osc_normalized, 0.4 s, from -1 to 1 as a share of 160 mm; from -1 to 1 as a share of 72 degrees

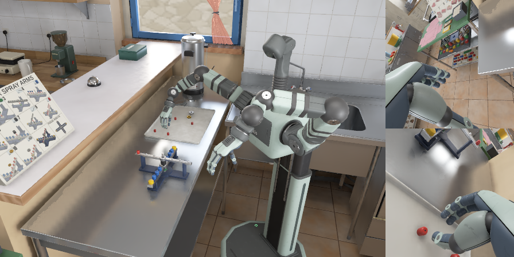R 376 -574 69, 0 0 -100, 81 58 0, 22, tips 13 22 104, 20 57 105, 5 56 105, -9 34 55. L 494 266 355, 0 0 -100, -100 0 0, 81, tips 13 10 103, 18 -89 104, 3 -89 105, -11 -90 102. Base. Camera 975 1039 1005, -38 -79 -49, -90 43 0

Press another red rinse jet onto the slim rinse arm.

[-0.002, -0.006, -0.018, 0.000, 0.000, 0.000, 0.45, 0.000, 0.000, 0.000, 0.000, 0.000, 0.000, 0.000, 0.000, 0.000, 0.000, 0.000, 0.000, 0.000, 0.000, 0.000, 0.000, 0.000, 0.000, -1.00, 0.000, 0.000, 0.000, 0.000, 0.000, 0.000, 0.000, 0.000, 0.000, 0.000, 0.000, 0.000, 0.000, 0.000, 0.000]
